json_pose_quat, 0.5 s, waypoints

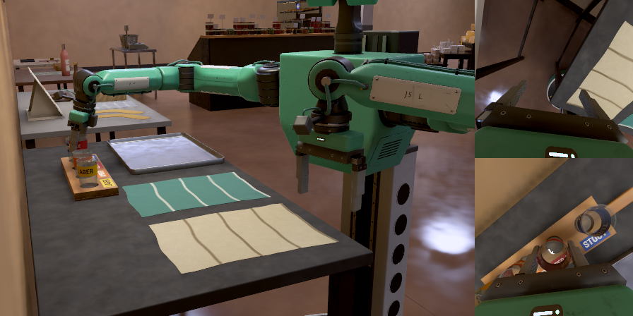R 532 -686 956, 20 -18 -96, -68 -74 0, 57. L 456 279 1031, 0 0 -100, 0 -100 0, 110. Base. Camera 1111 812 1330, -62 -74 -27, -77 64 -1
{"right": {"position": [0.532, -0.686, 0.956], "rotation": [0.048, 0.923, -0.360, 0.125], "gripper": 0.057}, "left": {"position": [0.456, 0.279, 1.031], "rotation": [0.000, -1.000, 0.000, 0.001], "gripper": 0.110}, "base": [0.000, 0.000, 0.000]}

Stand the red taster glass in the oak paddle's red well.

{"right": {"position": [0.532, -0.685, 0.927], "gripper": 0.051}, "left": {"position": [0.456, 0.280, 1.031], "rotation": [0.000, -1.000, 0.000, 0.000]}}
